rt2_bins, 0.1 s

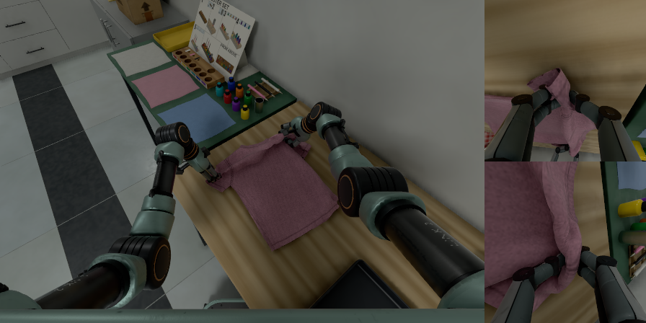R 729 -169 828, 39 34 -86, 79 35 50, 0, tips 0 -4 142, 12 8 146, -12 7 146. L 563 97 826, 7 -38 -92, 91 41 -10, 5, tips 0 12 146, 12 -10 147, -12 -10 146. Base. Head 0 54. Camera 128 0 1511, 58 0 -81, 0 -100 0

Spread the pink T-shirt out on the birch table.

0 128 128 128 128 128 128 255 128 126 129 128 130 129 128 130 129 128 128 128 128 128 128 236 128 127 127 128 128 128 128 128 128 128 128 128 128 128
